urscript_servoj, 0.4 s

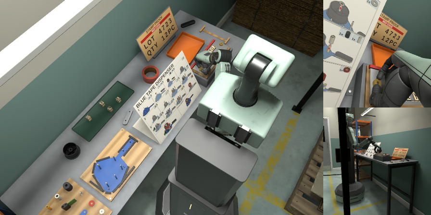R joints -30 16 103 20 -87 -30, 515 352 940, -1 0 -100, 43 90 0, 5, tips 23 39 128, 24 74 130, 8 52 79, -13 49 71. Torso joints 707. Base. Camera -448 -60 2296, 40 30 -87, 56 -83 -2
servoj([-0.5233, 0.2737, 1.7918, 0.3564, -1.5195, -0.5201])
rq_move(244)
set_thumb([0.023, 0.039, 0.128])
set_index([0.024, 0.074, 0.130])
set_middle([0.008, 0.052, 0.079])
set_ring([-0.013, 0.049, 0.071])
set_torso([0.707])
set_base([0.000, 0.000, 0.0000])

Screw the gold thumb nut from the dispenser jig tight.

servoj([-0.5681, 0.2326, 1.8465, 0.2174, -1.4651, -0.3241])
rq_move(241)
set_thumb([0.022, 0.038, 0.128])
set_index([0.024, 0.075, 0.130])
set_middle([0.008, 0.052, 0.081])
set_ring([-0.013, 0.048, 0.073])
set_base([0.000, 0.000, -0.0003])
